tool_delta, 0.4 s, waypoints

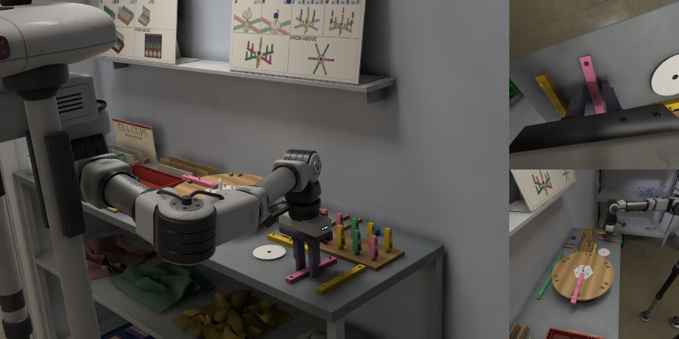R 65 627 1246, 1 100 0, -63 0 77, 30. Base. Camera 642, -2 31 95, 100 7 0

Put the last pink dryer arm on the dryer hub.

R500500500500500500470 B500500500
